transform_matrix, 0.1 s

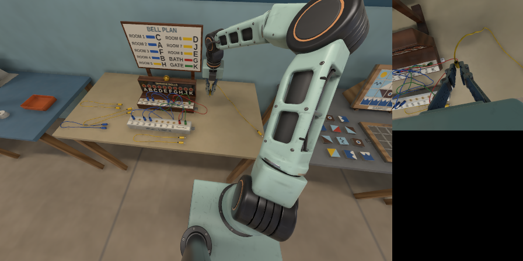R 599 138 178, 15 0 -99, 3 -100 0, 12. Base. Camera -11 143 687, 54 7 -84, 13 -99 0
matrix: 0.988 0.031 0.153 0.599 0.031 -1.000 0.001 0.138 0.153 0.004 -0.988 0.178; gripper: 0.012
base: 0.000 0.000 0.000

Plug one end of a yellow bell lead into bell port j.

matrix: 0.925 0.022 0.380 0.610 0.020 -1.000 0.010 0.202 0.380 -0.002 -0.925 0.178; gripper: 0.000
